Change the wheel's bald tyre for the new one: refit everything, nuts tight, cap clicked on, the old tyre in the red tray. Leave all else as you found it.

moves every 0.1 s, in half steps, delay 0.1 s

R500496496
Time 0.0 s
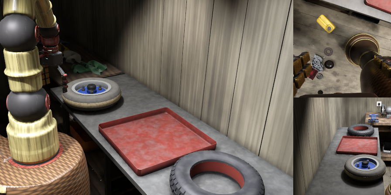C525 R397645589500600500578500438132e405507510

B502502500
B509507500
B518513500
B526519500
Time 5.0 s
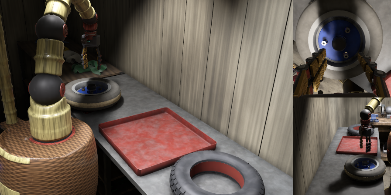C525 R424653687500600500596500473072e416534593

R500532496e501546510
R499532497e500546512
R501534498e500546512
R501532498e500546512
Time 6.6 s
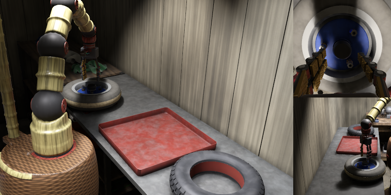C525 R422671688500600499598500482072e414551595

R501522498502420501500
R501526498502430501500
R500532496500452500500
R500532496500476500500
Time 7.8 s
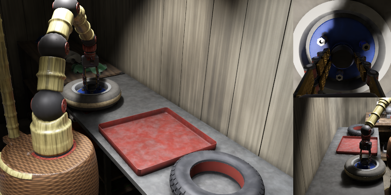C525 R422681688500600500594500533053e415555598

R499496497500500500490
R499498497500500500490
R499498497500500500490
hold
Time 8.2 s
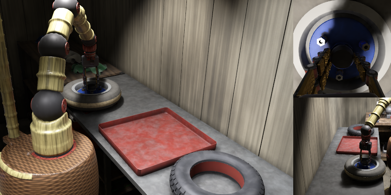C525 R422681688500600500594500533052e415555599

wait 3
R499490497
R499482497
R499474497
R499464497
R501460494
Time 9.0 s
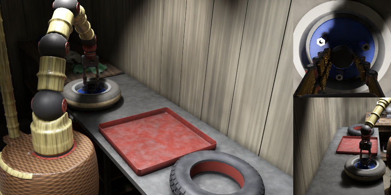C525 R422679688501600500594500533052e414553597

R508462491
R524466484
R545474471
R569486455
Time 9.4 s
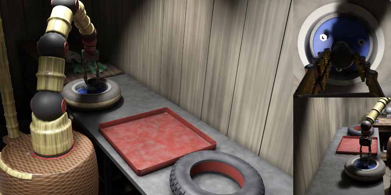C525 R425672686500600500594500533052e417549593

R585492444
R593496439
R595496440
R594498442
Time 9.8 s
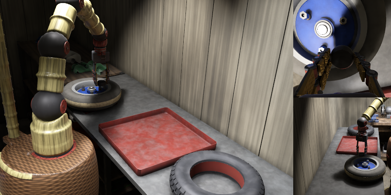C525 R443671674500600500594500533052e424545585

R592498441
R592496441
R591496443
R581500448
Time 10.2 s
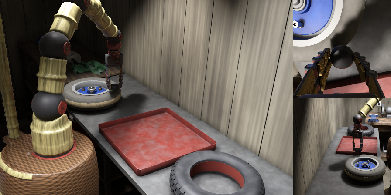C525 R463671662500600500594500533052e432543579

R568506457
R550520467
R535536477
R521556485
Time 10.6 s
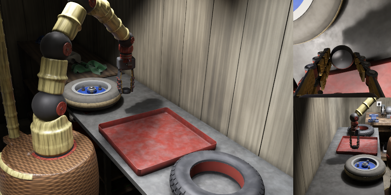C525 R477674654500600500594500533052e437545577

R510572492
R503588495
R499596497
R499586497
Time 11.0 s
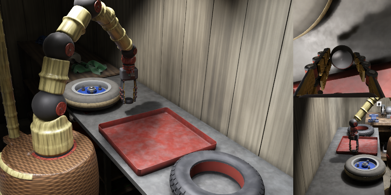C525 R479692653500600499594500533052e442553585

R499568497
R501542498
R500526496
hold
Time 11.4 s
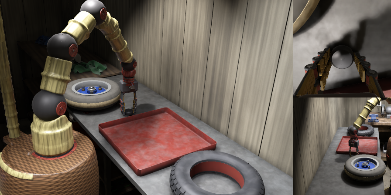C525 R479706653500600499594500533052e445558590

R499504497
hold
hold
R501498498
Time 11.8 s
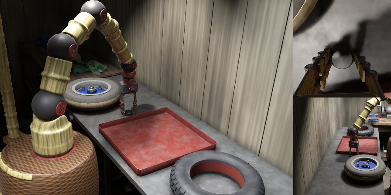C525 R479706653500600500594500533052e445559590

hold
hold
hold
R499496497
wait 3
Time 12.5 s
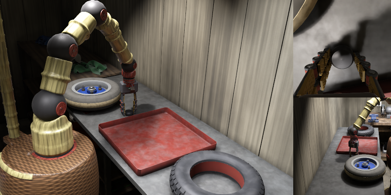C525 R479706653500600500594500533052e445558590

hold
R500496496500500500514
hold
hold
R501496498
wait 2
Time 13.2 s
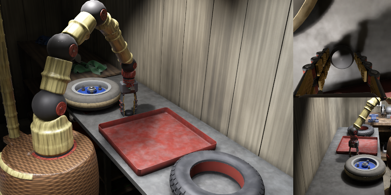C525 R479706653500600500594500533065e445558590

hold
hold
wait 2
R499484497
R499466497502500501461
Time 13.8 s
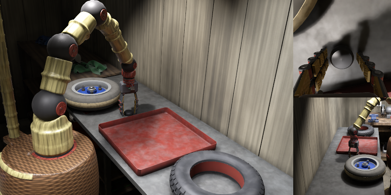C525 R479705653500600499594500533066e444558589

R500438496502506501500
R499418495500516500500
R498410496500528500500
R496414500500538500500
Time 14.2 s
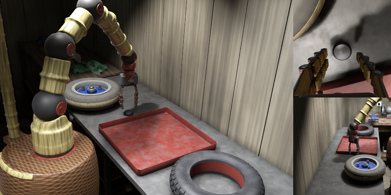C525 R479689652500600500598499522061e441550582

R490426505499540502500
R479442511499538502500
R467458515499538502500
R455470520500540500500
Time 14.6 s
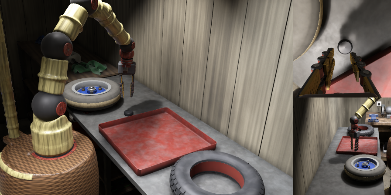C525 R474677655500600500600500492028e436545578

R443482529500548500500
R430490535500558500500
R421496541499568502500
R414496546500576500500
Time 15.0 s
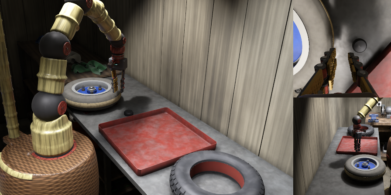C525 R460675663501600499588499452027e430545581

R411496547502580501500
R409496546502582501500
R412496545502580501500
R412496545502578501500
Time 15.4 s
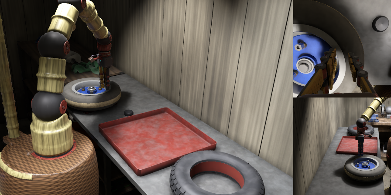C525 R440675674501600499545499411027e422547587

R411498547502576501500
R409498546501572503500
R412496545502566501500
R415494544502558501500
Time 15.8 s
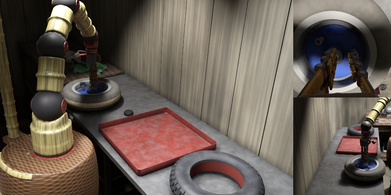C525 R421675685501600499493499400027e414551594

R426498537502546501500
R444502527502534501500
R468512514502520501500
R488518504
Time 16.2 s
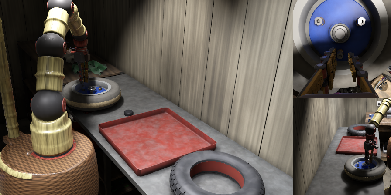C525 R408676692501600499467500406027e408555599

R498514499502502501500
hold
hold
hold
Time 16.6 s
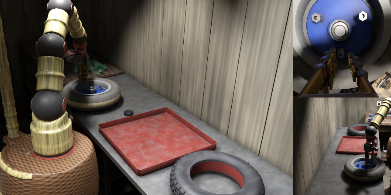C525 R408679692501600500466500406027e408556600

R504506498
R507516500
R507520500500498500500
R504518498
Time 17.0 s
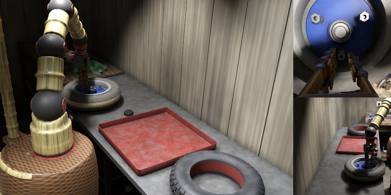C525 R409682692501600500467500406027e409558601

R502508497
R500500496502500501500
hold
R499496497500500500473
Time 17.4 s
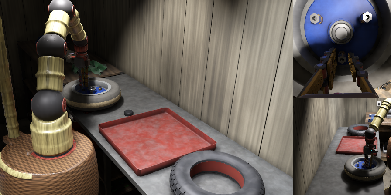C525 R409684692500600500467500406027e409558602

hold
R501496498
hold
hold
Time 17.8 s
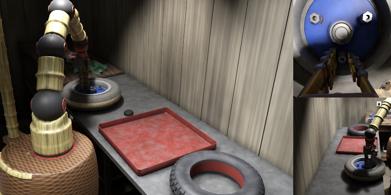C525 R409684692500600500467500406024e409558602

hold
hold
hold
hold
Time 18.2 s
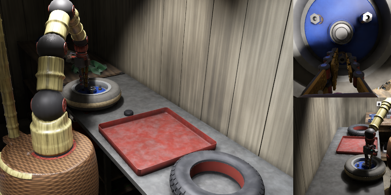C525 R409684692500600500467500406016e409558602

hold
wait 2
R499496497500452500500
R500496500500404500500
R500496500500384500500
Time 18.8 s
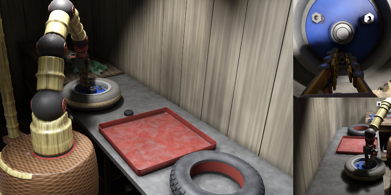C525 R409684693501600500490500400016e409558602

R500496500499384502500
R498496499499384502500
R498496499500384500500
R497496498502384501500
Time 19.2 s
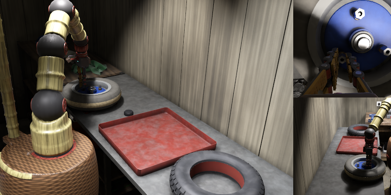C525 R409684693500600499570499428016e409559603

R497496498502386501500
R497496498500386500500
R497496498500384500500
R497496498500384500500
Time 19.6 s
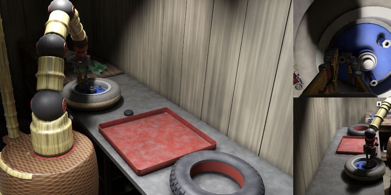C525 R408684694500600500600500506016e409559602

R496496495500384500500
R496496495500384500500
R496496495500384500500
R499496495500384500500
